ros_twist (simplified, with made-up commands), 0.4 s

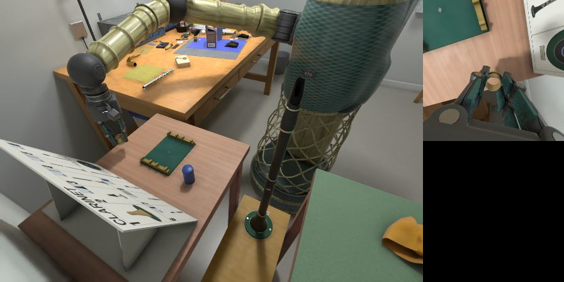R 934 -286 920, 1 0 -100, 96 -27 1, 26. Base. Camera 1033 312 1369, -47 -54 -69, -73 68 -4

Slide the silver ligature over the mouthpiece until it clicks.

twist: {linear: {x: -0.070, y: 0.119, z: 0.181}, angular: {x: 0.00, y: -0.01, z: -0.95}}
gripper: {position: 0.000}
cmd_vel: {linear: {x: 0.000, y: 0.000}, angular: {z: 0.000}}
